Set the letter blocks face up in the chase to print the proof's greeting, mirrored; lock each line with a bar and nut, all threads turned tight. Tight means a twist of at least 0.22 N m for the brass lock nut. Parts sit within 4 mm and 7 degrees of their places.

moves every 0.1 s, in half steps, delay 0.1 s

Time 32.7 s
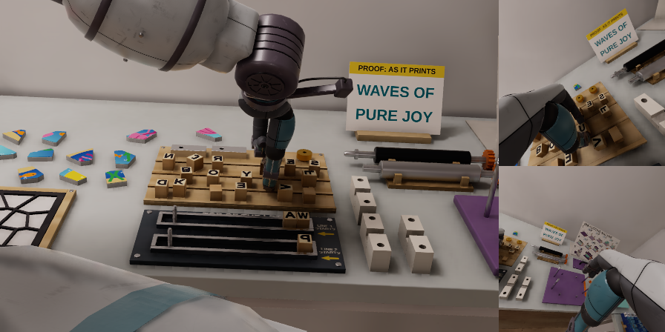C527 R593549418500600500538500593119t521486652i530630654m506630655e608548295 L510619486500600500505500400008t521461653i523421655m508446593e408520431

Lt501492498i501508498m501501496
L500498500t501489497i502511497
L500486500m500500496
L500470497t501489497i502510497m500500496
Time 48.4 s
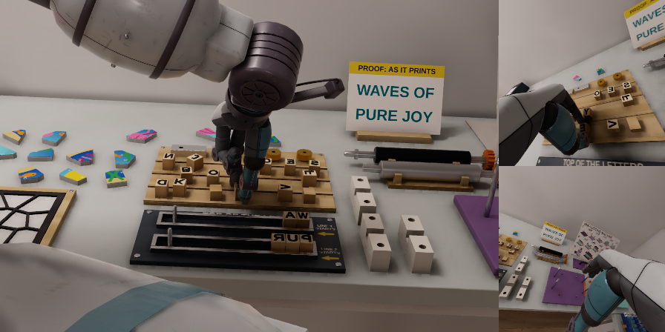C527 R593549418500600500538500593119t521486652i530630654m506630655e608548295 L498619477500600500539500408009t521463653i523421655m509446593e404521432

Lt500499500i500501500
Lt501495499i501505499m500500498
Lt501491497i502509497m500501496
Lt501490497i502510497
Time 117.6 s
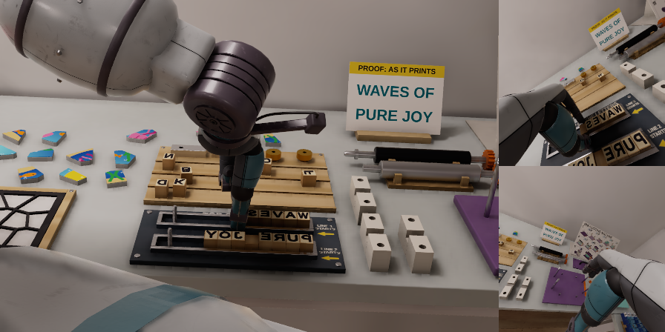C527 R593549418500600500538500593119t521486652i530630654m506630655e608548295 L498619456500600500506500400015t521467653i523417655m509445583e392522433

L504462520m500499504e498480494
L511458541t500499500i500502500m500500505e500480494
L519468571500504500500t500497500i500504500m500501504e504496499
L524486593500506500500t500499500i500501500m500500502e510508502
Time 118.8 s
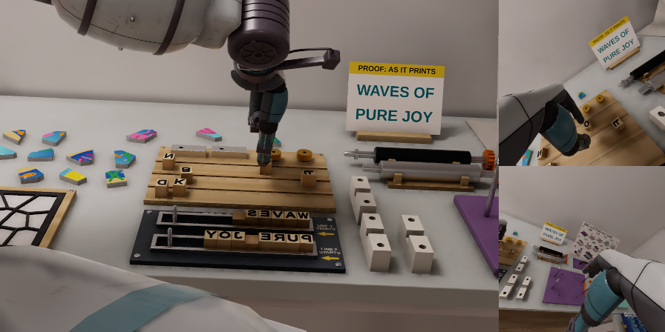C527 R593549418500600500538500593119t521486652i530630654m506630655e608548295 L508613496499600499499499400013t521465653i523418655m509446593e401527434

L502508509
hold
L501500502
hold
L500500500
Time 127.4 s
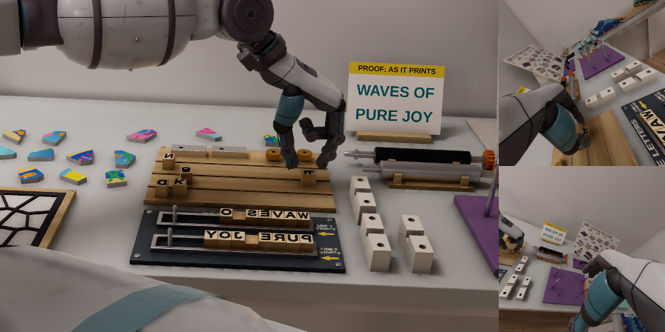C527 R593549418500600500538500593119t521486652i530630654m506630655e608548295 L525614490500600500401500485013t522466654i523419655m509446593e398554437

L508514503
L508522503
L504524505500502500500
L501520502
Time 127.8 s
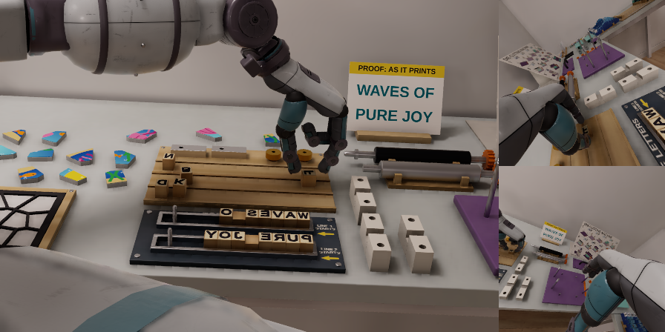C527 R594549418500600500538500593119t521486652i530630654m506630655e608548295 L526617490500600500401500486013t522466654i523419655m509446593e400555437

L500514500t500496500i500502500
L500508500t500493500i501505500
Lt500493500i501505500
Lt500494499i501505500
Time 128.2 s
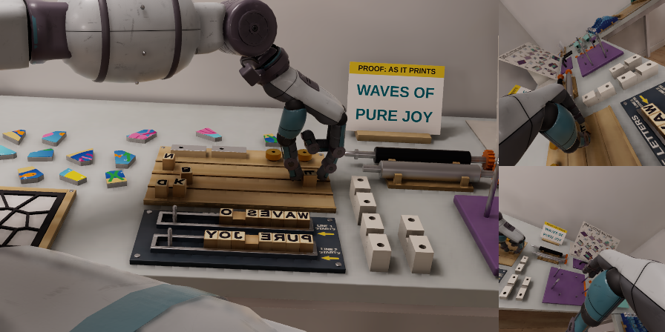C527 R593549418500600500538500593119t521486652i530630654m506630655e608548295 L526620491500600500401500486007t522461654i523421655m509446593e401557437

Li500504499m500500499
L500502500t501492497i501509497m500500496
Lt501488496i502512496
Lm500500496
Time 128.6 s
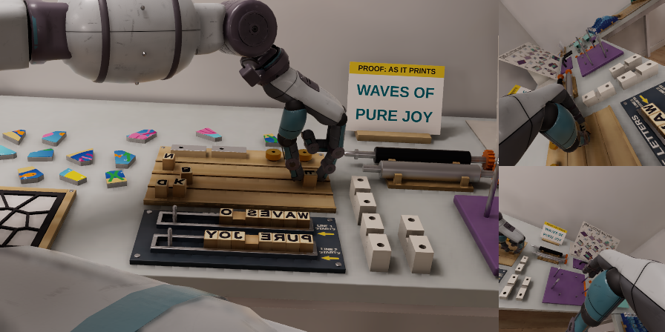C527 R593549418500600500538500593119t521486652i530630654m506630655e608548295 L526620491500600500401500486006t521460654i523422655m509446592e401557437

Lm500500496
L500494500i501512497m500500496
L500482500m500500496
L496462495500502500500
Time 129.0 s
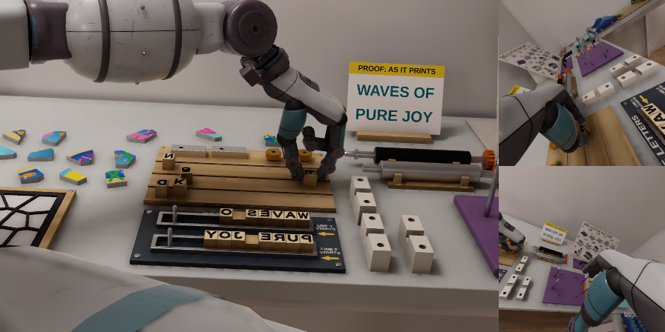C527 R593549418500600500538500593119t521486652i530630654m506630655e608548295 L526619491500600500401500486005t521460653i523423655m509446586e401557437

L491446489500508500500t502488497m500500496e490472501
L475446477500526500500e480480501
L456462461498554501500m500500496e476504500
L441484450498576501500e483526502
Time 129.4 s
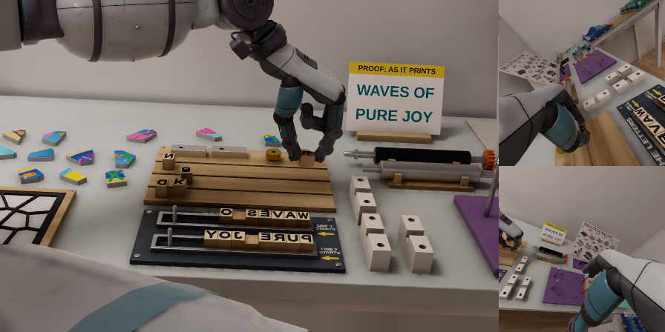C527 R593549418500600500538500593119t521486652i530630654m506630655e608548295 L524610488500600501400500494005t521460653i523423655m509446582e398553437

L439496444498588501500m500499498e494530500
L439502444498592501500e507524499
L439502444497592503500e517514498
L438502443497592503500e520510499
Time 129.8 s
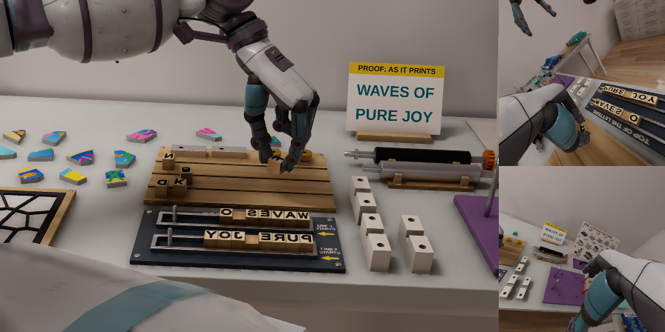C527 R593549418500600500538500593119t521486652i530630654m506630655e608548295 L510608476501600502417500556005t521460653i523423655m509445579e395558437

L439500441497592503500e519508497
L441504443497590503500e520504499
L442508444498586504500e516500500
L448514452498570504500e502504499
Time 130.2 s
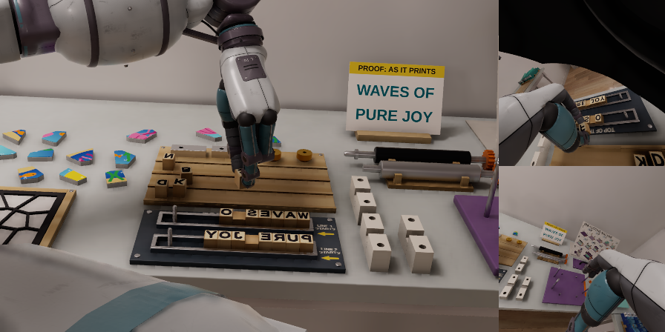C527 R593549418500600500538500593119t521486652i530630654m506630655e608548295 L500608466502600501459500591005t521460653i523423655m509445579e397560437

L458520460498544504500e490508501
L468522472498522504500
L480516483
L489510491
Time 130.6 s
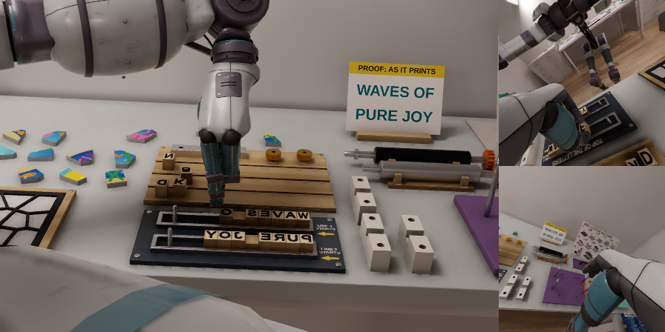C527 R593549418500600500538500593119t521486652i530630654m506630655e608548295 L491611457501600501493499600005t521460653i523423655m509445579e395561437

hold
hold
L500500500
hold
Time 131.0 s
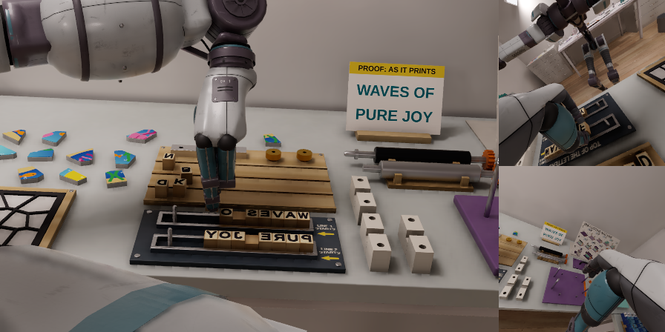C527 R593549418500600500538500593119t521486652i530630654m506630655e608548295 L489612456500600500494500600005t521460653i523423655m509445579e394562437

hold
L499508498
L500516497
L499522498
L500522500
L501520502
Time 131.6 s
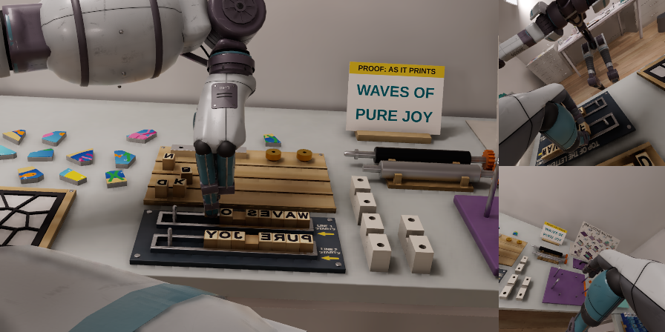C527 R593549418500600500538500593119t521486652i530630654m506630655e608548295 L489615456500600500494500600005t521460653i523423655m509445579e393563437

L503516500
L504510499
L504508499
L503504500
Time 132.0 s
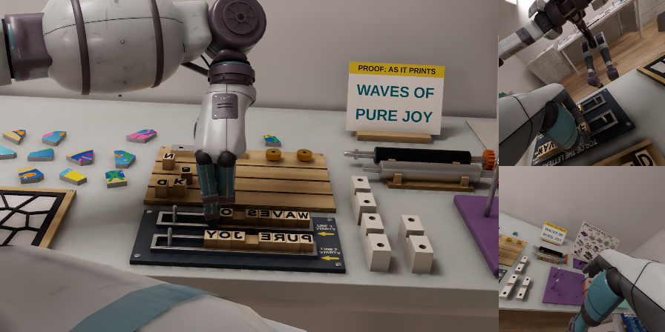C527 R593549418500600500538500593119t521486652i530630654m506630655e608548295 L489618456500600500494500600005t521460653i523423655m509445579e394565437

L501502502
hold
hold
Lt501494498i501506498
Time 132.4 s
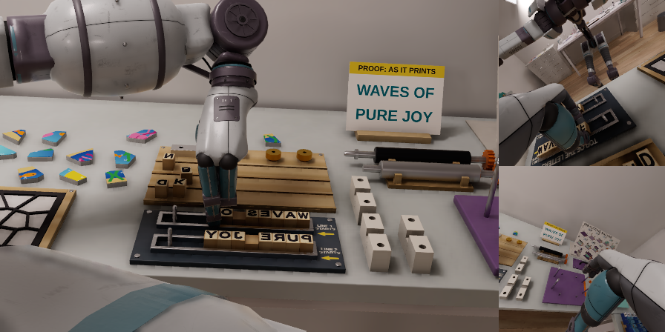C527 R593549418500600500538500593119t521486652i530630654m506630655e608548295 L490619456500600500494500600005t522460653i523423655m509445579e394565437

Lt500499500i500501500
Lt500501500i500499500
L500500500
Lt500501500i500499500
Lt500501500
Lt500505500i499496500m500500501
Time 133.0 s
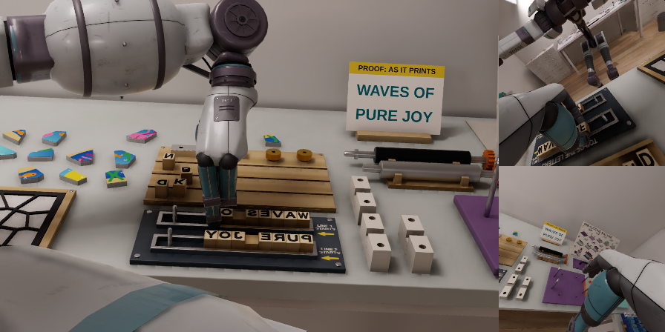C527 R593549418500600500538500593119t521486652i530630654m506630655e608548295 L490619456500600500494500600008t521462653i523420655m509445579e394565437

Lt500506500i499495500m500501507
Li499497500m500500507
Lt500502500m500501505
Lm500500503
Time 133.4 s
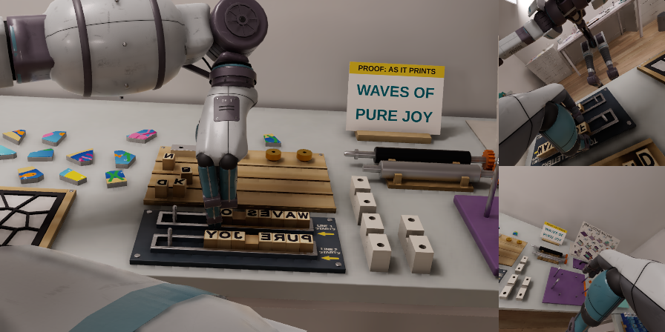C527 R593549418500600500538500593119t521486652i530630654m506630655e608548295 L490619456500600500494500600016t521467653i523416655m509445585e394565437

Li500501499m500500503
L500496500
L500486500m499500503e497490500
L500476500m499500503e498480501
L500470500
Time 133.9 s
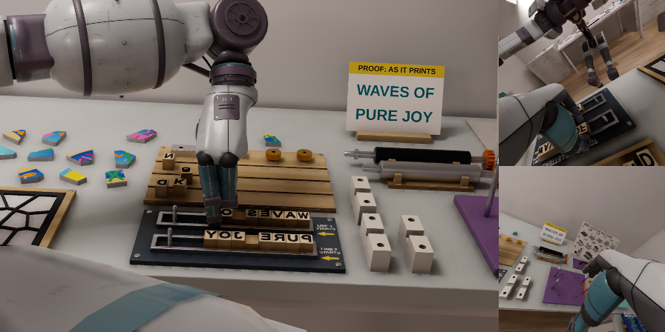C527 R593549418500600500538500593119t521486652i530630654m506630655e608548295 L490618456500600500494500600016t521467653i523417655m509446589e394565437

L499472498m500500503
L500478500
L500488500
hold
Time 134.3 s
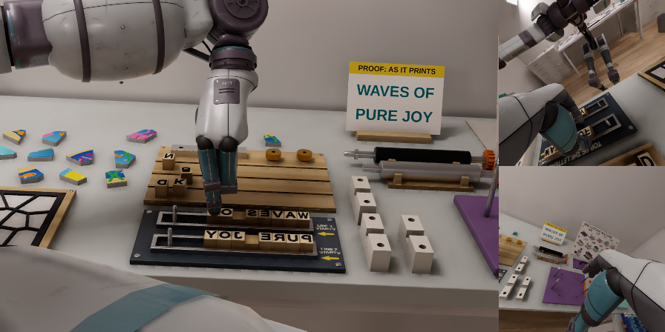C527 R593549418500600500538500593119t521486652i530630654m506630655e608548295 L490612456500600500494500600016t521467653i523417655m508446592e394562437

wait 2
Lt500501500i500498501
Lt500511502i499486503
Lt500527502i499475502
Lt500537500i499464498
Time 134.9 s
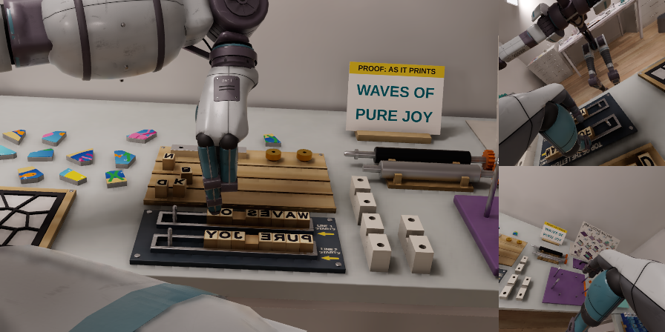C527 R593549418500600500538500593119t521486652i530630654m506630655e608548295 L490612456500600500494500600017t521468653i523414655m508446593e394561437

Lt501533497i500473497
Lt501520496i500481496
hold
hold
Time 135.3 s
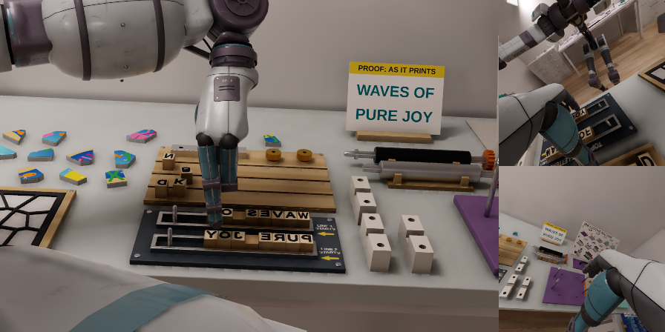C527 R593549418500600500538500593119t521486652i530630654m506630655e608548295 L490612456500600500494500600077t521508653i522376655m508446593e394561437

hold
L500500513500496497500t500493501i500503501
L501500528500486497500t500490502i500506502
L499500545499458498500t500488501i500509502
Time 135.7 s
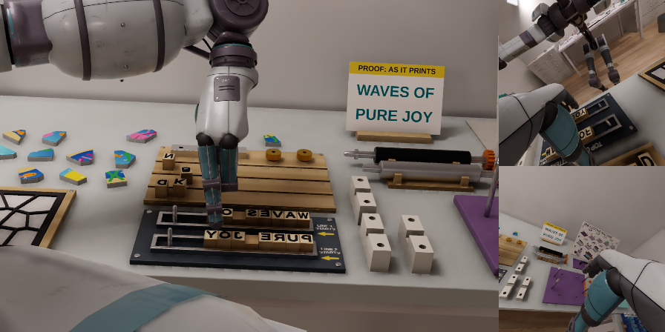C527 R593549418500600500538500593119t521486652i530630654m506630655e608548295 L490612456500600500494500600084t522513652i521371653m508446593e394562437

L499500551500432500500t500489500i500510501e455500499
L497500552500414500500t500490500i500510500e433498499
L496498551499408498500t499490499i500509499e421498497
L498500549500406497500t500491499i500509500e415500494
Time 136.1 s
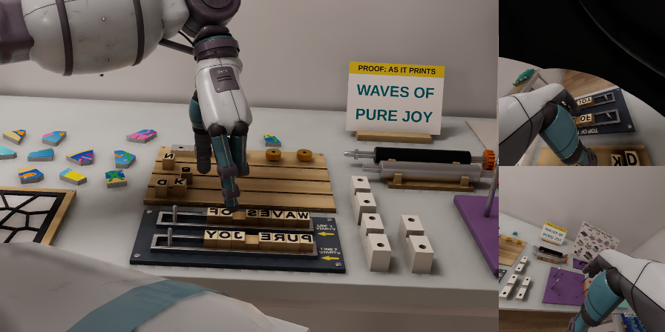C527 R593549418500600500538500593119t521486652i530630654m506630655e608548295 L490612466500600500454500589060t522496653i522385655m508446593e387562437

L499500551500404497500t500491494i500510497e417494492
L499498548500404497500t502489486i501510491e420488490
L498500547500406497500t502490483i502510486e427482489
L499498545502410496500t501494487i502509484e438472490
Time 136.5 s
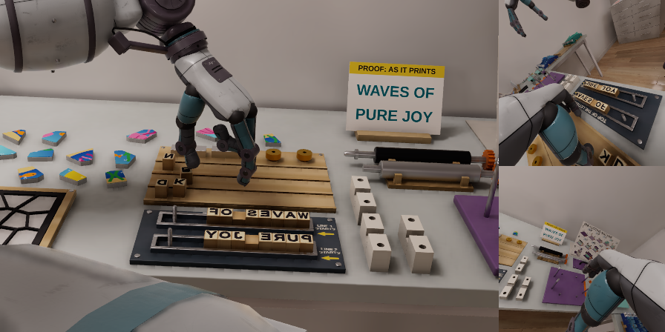C527 R593549418500600500538500593119t521486652i530630654m506630655e608548295 L490612475499600499413500548043t522485650i522397653m508446593e372560436

L500500543500412497500t501494494i502509490e448466489
L501498541500416497500t500493498i501509496e468460493
L500500540502418499500t500490499i501509499e479458494
L500502540502420499500
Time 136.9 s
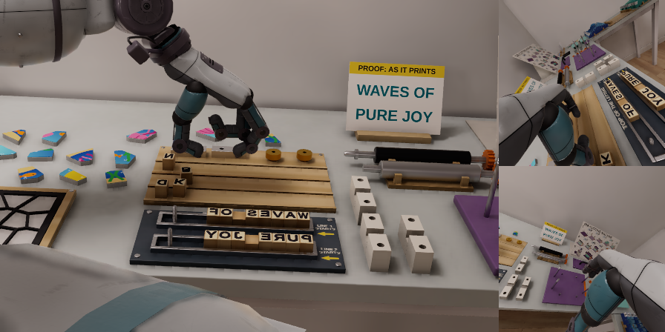C527 R593549418500600500538500593119t521486652i530630654m506630655e608548295 L490612485500600499402500480024t524473634i525412636m508446593e363554434

L500500540503422497500i500504500e504496502
L500500540502420499500t500501500i500502500e514526504
L500504543503414500500t500501500e531526508
L502502548503410500500t500502500e552504511
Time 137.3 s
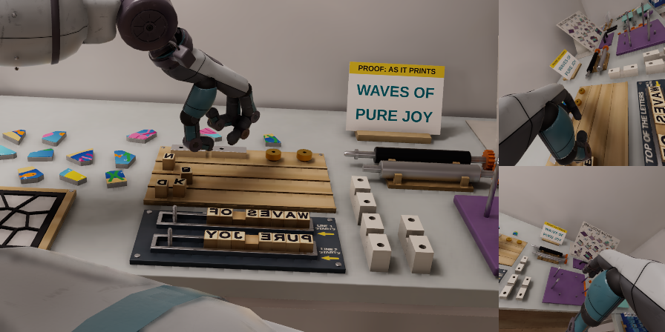C527 R593549418500600500538500593119t521486652i530630654m506630655e608548295 L489612493501600498427499432013t524466634i526418635m508446593e363552434

L502506548501406502500t501499499i501503499m500500499e569494512
L502508548501408502500t500499500i500501500m500499500e581494512
L502518548503426503500t500499500i500501500m500499500e576500509
L502524546503450503500t500498500i500499500m500500501
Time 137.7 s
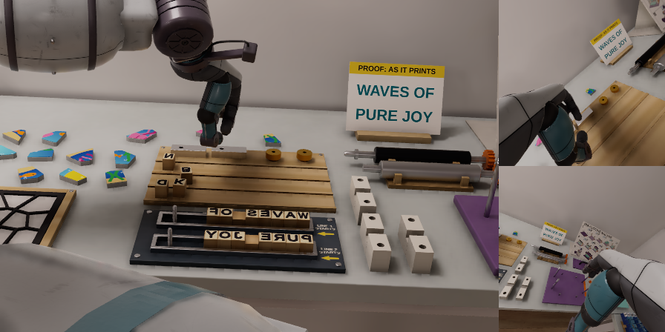C527 R593549418500600500538500593119t521486652i530630654m506630655e608548295 L489613502501600498475499403013t524467633i526420635m508446592e375553436

L499522535503474503500i500499500
L500514521501490502500t500499500
L499506508
L500502503
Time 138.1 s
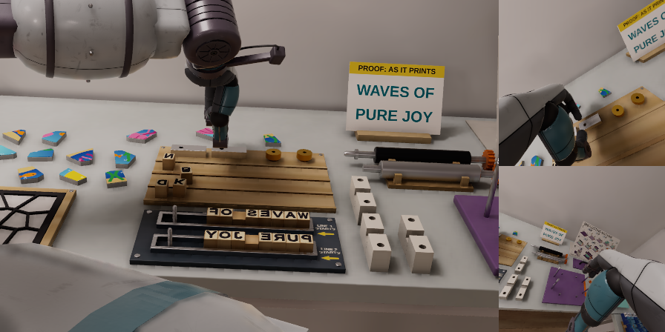C527 R593549418500600500538500593119t521486652i530630654m506630655e608548295 L489618510501600499506499400012t524465633i526419635m508446593e384554437

hold
hold
L500502500
hold
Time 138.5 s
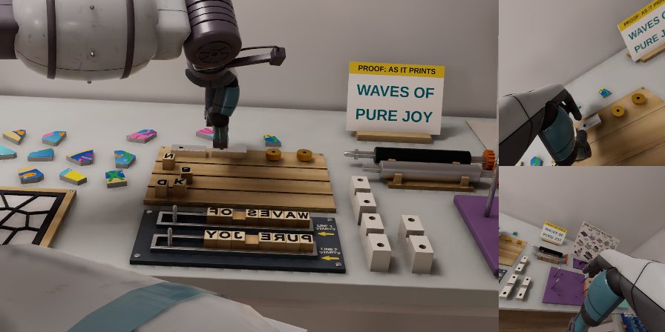C527 R593549418500600500538500593119t521486652i530630654m506630655e608548295 L489618511501600499505499400012t524465633i526419635m508446593e384554437

hold
hold
L499510511
L498522523501500502500
L500532521
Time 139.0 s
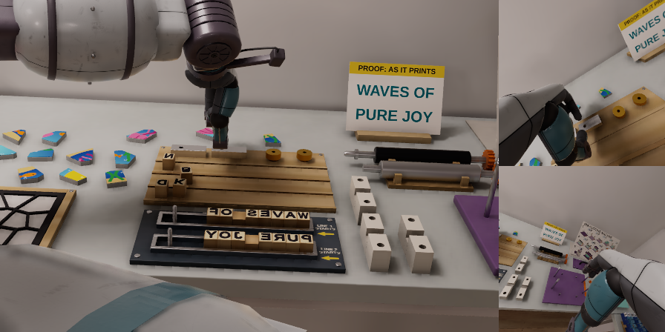C527 R593549418500600500538500593119t521486652i530630654m506630655e608548295 L489619512500600500505500400012t524465633i526419635m508446593e385555437

L501532510
L500528503
L500520500502500499500e500504500
L500514500
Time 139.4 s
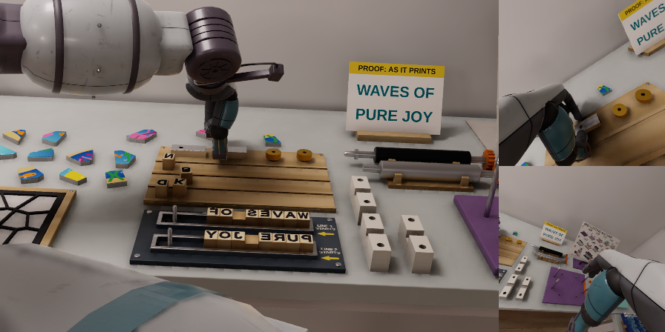C527 R593549418500600500538500593119t521486652i530630654m506630655e608548295 L489625514500600500505500400012t524465633i526419635m508446593e386558437

hold
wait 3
L500502500
L500504500t500499500i500502500
Lt500495500i500505500
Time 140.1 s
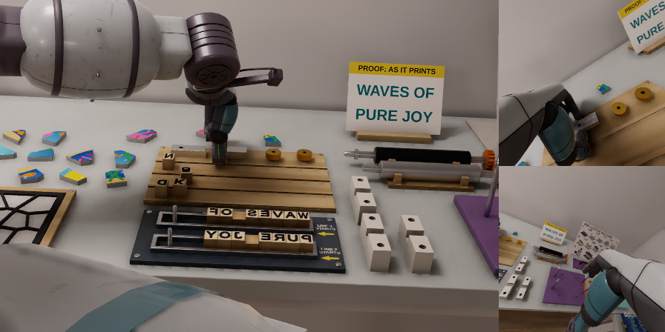C527 R593549418500600500538500593119t521486652i530630654m506630655e608548295 L489626514500600500505500400012t524465633i526419635m508446593e386558437

hold
Li501504501
Lt500501499i500501499m500500499
Lt500499498i500502498m500500497
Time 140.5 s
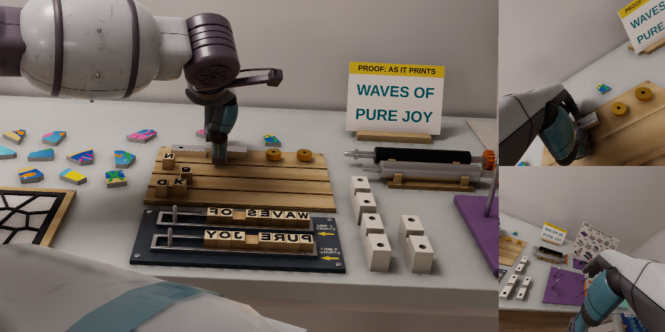C527 R593549418500600500538500593119t521486652i530630654m506630655e608548295 L489626514500600501506501400007t524462634i526423635m508446593e386558437

Lt501497498i501504498m500501496
Lm500500496
Lt501495499i501505499m500500496
Lm500500496
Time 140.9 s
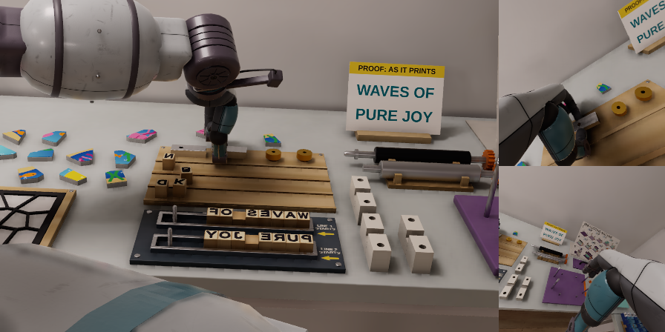C527 R593549418500600500538500593119t521486652i530630654m506630655e608548295 L489627514500600500506500400007t525462633i527424634m508446589e386559437

Lm500500496
Lm500500496
Lm500500496
L500500500498500501500
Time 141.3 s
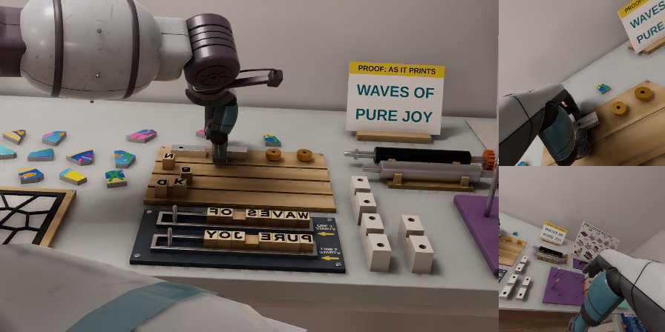C527 R593549418500600500538500593119t521486652i530630654m506630655e608548295 L489627514500600501505501400007t525462633i527424635m509446585e386559437

L500486500t500495498m500499497
L500470497
L496448483
L490438461
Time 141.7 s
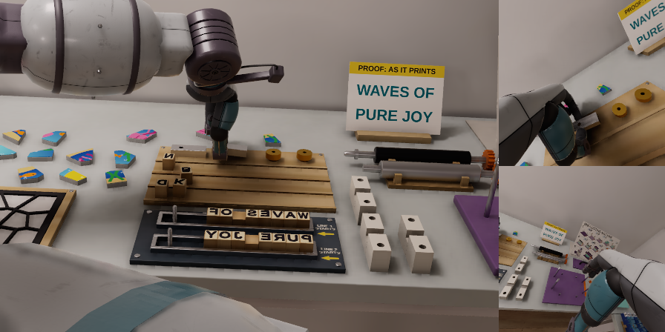C527 R593549418500600500538500593119t521486652i530630654m506630655e608548295 L489624514500600500505500400007t524462633i527424635m509445580e386557437

L481450429e459468498
L473476402498498501500e442478494
L470496386e441488493
L469500384498496501500e449494493
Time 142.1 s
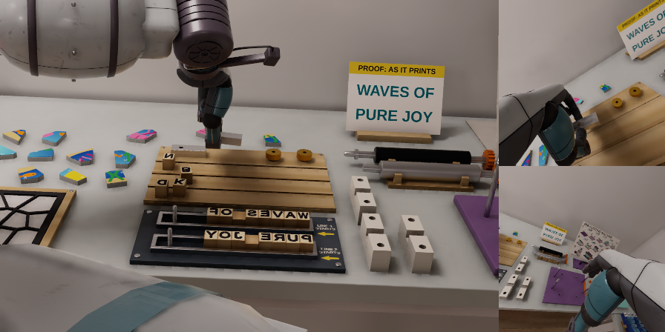C527 R593549418500600500538500593119t521486652i530630654m506630655e608548295 L486615501500600500506501400007t524461633i527424635m509445580e378552436

L469500384i501506498m500499499e451496492
L469502384e459498493
L473500389496498501500e468498493
L474504396496496501500e475500495
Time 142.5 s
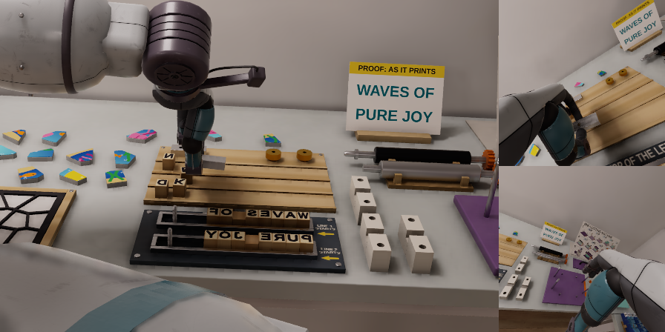C527 R593549418500600500538500593119t521486652i530630654m506630655e608548295 L481615480500600501508501400007t524462633i527424635m509444579e367551435

L478508416e483502496
L484514435e487506498
L489512457e496504498
L492510472498500501500
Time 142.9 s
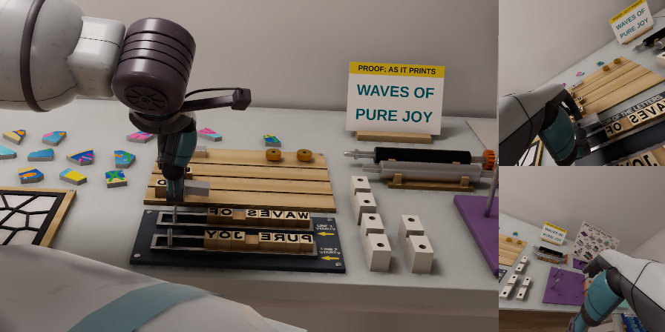C527 R593549418500600500538500593119t521486652i530630654m506630655e608548295 L476616460500600500509500400007t524462633i527424635m509444579e363552434

L497504487
hold
L500502500498500501500
L500500500
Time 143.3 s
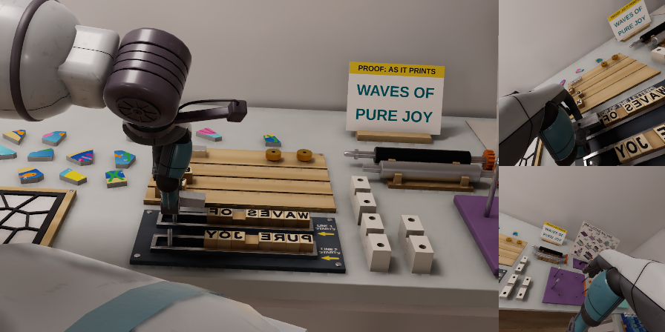C527 R593549418500600500538500593119t521486652i530630654m506630655e608548295 L475617456500600500509500400007t524462633i527424635m509444579e362553434

hold
hold
hold
L500502500
L500504500502498499500
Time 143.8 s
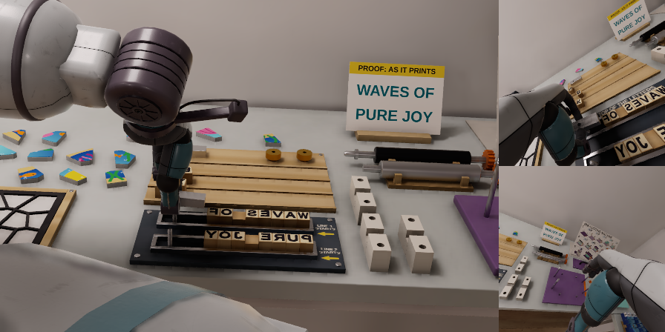C527 R593549418500600500538500593119t521486652i530630654m506630655e608548295 L475617456499600499509499400007t524462633i527424635m509444579e363553434

L500508500
L500510500
L500512500
L500512500500500497500
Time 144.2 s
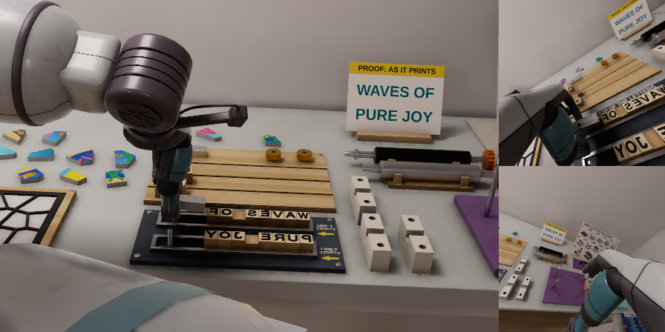C527 R593549418500600500538500593119t521486652i530630654m506630655e608548295 L475619456500600500510500401007t524462633i527424635m509444579e363553434

L500512500500500494500
L500512500501500492500
L500512500499500490500
L499512498499500493500
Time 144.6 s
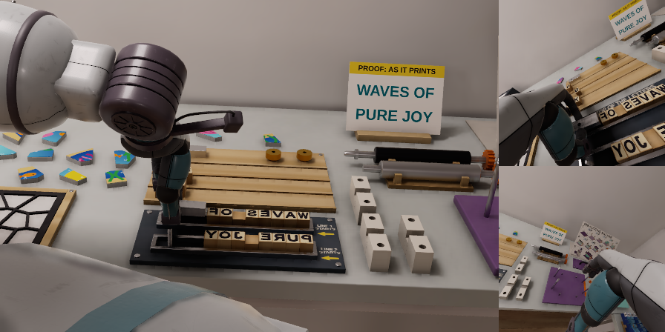C527 R593549418500600500538500593119t521486652i530630654m506630655e608548295 L475621456504600500510500401007t524462633i527424635m509444579e361556433

L499510498500500494500
L500510500
L501510502
L500510500t501495499
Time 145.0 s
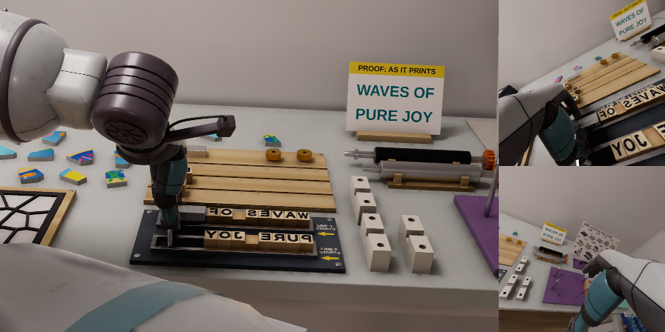C527 R593549418500600500538500593119t521486652i530630654m506630655e608548295 L475624456507600500510500401007t524462633i527424635m509444579e359558433

L500508500
L500500500
hold
hold
hold
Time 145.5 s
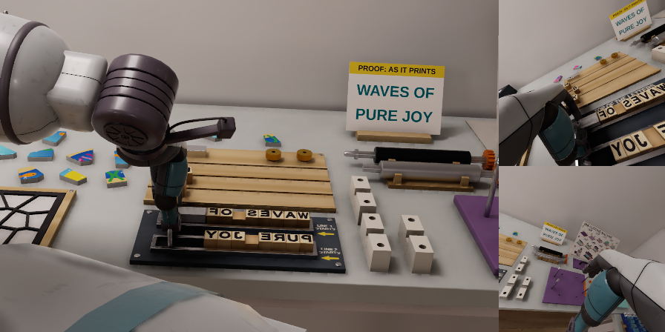C527 R593549418500600500538500593119t521486652i530630654m506630655e608548295 L475624456507600500510500401007t525462633i527424635m509444579e359558433

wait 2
Lt501496499i500504498
Lt500499500i500502500
Lt500501500i500499500
hold
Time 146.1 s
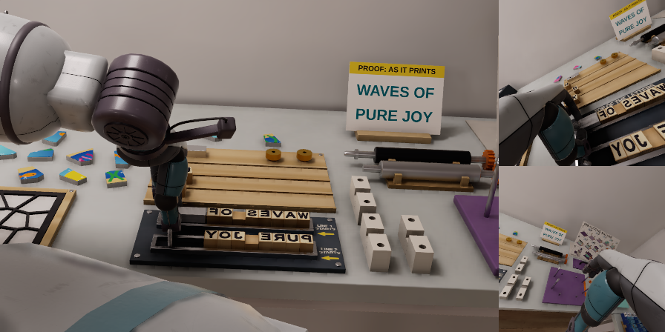C527 R593549418500600500538500593119t521486652i530630654m506630655e608548295 L475624456507600500510500401008t525462633i527424635m509444579e359558433

Lt500501500i500499500
Lt500502500i500499500
Lt500504500i500497500
Lt500505500i500496500
Lt500505500
